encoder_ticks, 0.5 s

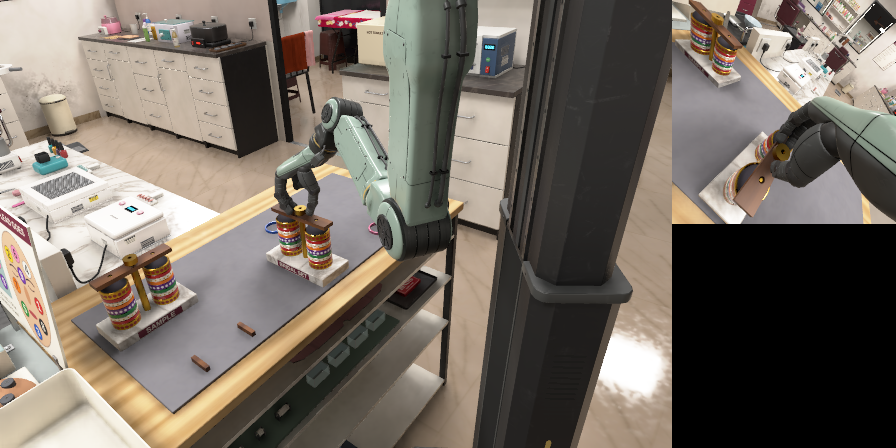R joints 66 -2 112 24 -82 -42, 345 -357 175, -1 -1 -100, 93 -37 -1, 31, tips 19 30 148, 31 81 149, 8 81 149, -13 51 70. Torso joints 838. Base. Camera 120 630 723, 12 -85 -51, -99 -10 -7
2799,2028,3319,2326,1112,1575,31,19,30,148,31,81,149,8,81,149,-13,51,70,838,0,0,2048

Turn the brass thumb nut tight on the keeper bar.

2835,2160,3160,2474,880,1164,22,20,41,146,30,78,149,8,78,148,-13,49,76,838,0,0,2048
